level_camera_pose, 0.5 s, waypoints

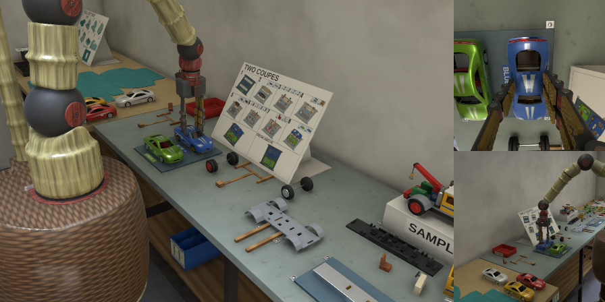R -120 573 1307, -1 100 0, 80 1 60, 45. Base. Camera 647, 0 46 89, 100 -1 0
R470643577499600500580501560045 B500500500

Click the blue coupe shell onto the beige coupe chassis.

R470644577499600500580501560028
